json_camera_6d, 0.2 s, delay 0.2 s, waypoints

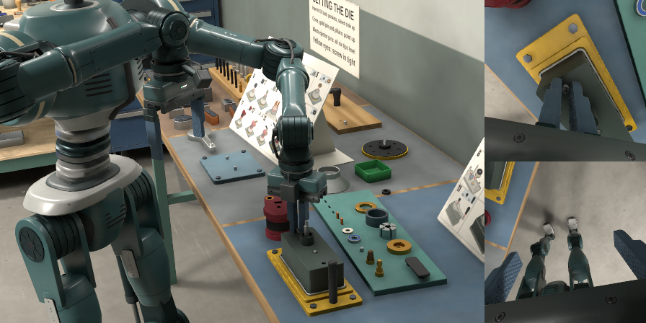R -115 -36 1404, 6 92 39, -56 36 -75, 110. L 115 133 1589, 6 92 39, 88 14 -46, 10. Base. Camera 832, -6 -92 -39
{"right": {"position": [-0.115, -0.036, 1.404], "rotation": [0.828, 0.171, -0.534, -0.558, 0.355, -0.750], "gripper": 0.110}, "left": {"position": [0.115, 0.133, 1.589], "rotation": [0.478, -0.371, 0.797, 0.876, 0.136, -0.462], "gripper": 0.010}, "base": [0.000, 0.000, 0.000]}

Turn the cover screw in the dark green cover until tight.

{"right": {"position": [-0.115, -0.036, 1.404], "rotation": [0.828, 0.171, -0.534, -0.557, 0.355, -0.750], "gripper": 0.110}, "left": {"position": [0.115, 0.134, 1.589], "rotation": [0.481, -0.371, 0.795, 0.875, 0.137, -0.465], "gripper": 0.000}, "base": [0.000, 0.000, 0.000]}
